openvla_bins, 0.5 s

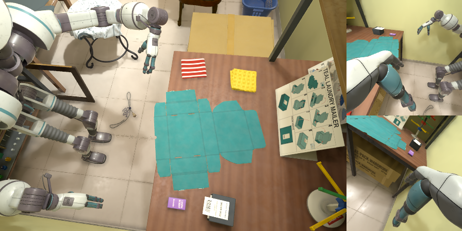R -424 413 1004, 2 42 91, 99 10 -7, 119, tips 21 -14 152, 30 130 154, 6 130 155. L -174 -316 1193, -50 42 75, -29 -90 31, 119, tips 21 14 152, 30 -130 154, 6 -130 154. Base. Camera 1881, -3 -42 -91

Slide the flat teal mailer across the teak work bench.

130 142 159 128 128 128 255 128 128 128 128 128 128 128 128 128 130 142 158 128 128 128 255 128 128 128 128 128 128 128 128 128 128 128 128
